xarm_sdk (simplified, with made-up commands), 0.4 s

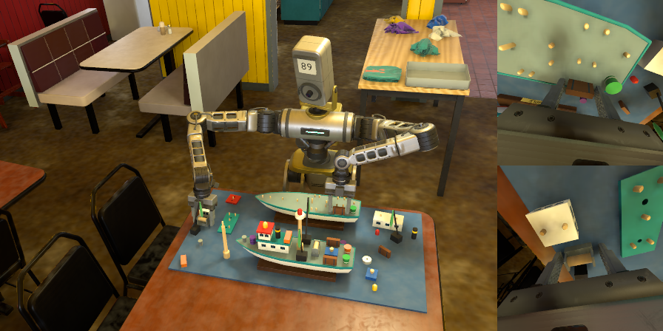R 425 -406 25, 17 -2 -99, 9 100 0, 66. L 347 131 107, 17 0 -99, 0 100 0, 55. Base. Camera 1723 229 1212, -80 -26 -55, -27 96 -6
right.set_servo_cartesian([424.8, -406.4, 24.7, -180.0, 9.9, 174.8])
right.set_gripper_position(514)
left.set_servo_cartesian([346.5, 131.0, 106.7, 180.0, 9.8, 179.8])
left.set_gripper_position(425)
base.move(0.0, 0.0, 0.0)

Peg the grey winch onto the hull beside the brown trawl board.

right.set_servo_cartesian([424.7, -406.5, 25.0, -180.0, 9.9, 174.8])
right.set_gripper_position(188)
left.set_servo_cartesian([346.7, 131.0, 106.7, 180.0, 9.7, 179.8])
base.move(-0.1, 0.0, 0.0)
